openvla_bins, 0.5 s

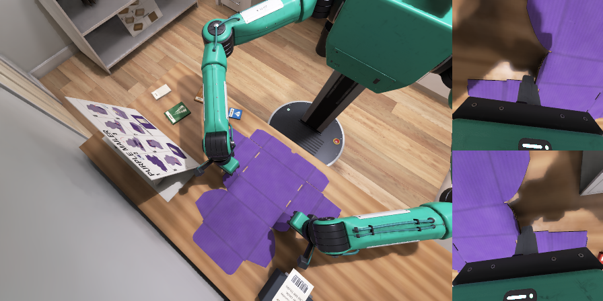R 0 76 779, 12 45 89, -75 -54 38, 0. L 236 263 705, -11 24 96, -76 -65 7, 0. Base. Camera 1628, -1 -35 -94

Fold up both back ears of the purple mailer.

163 156 119 124 133 126 0 94 100 139 132 124 130 0 128 128 128
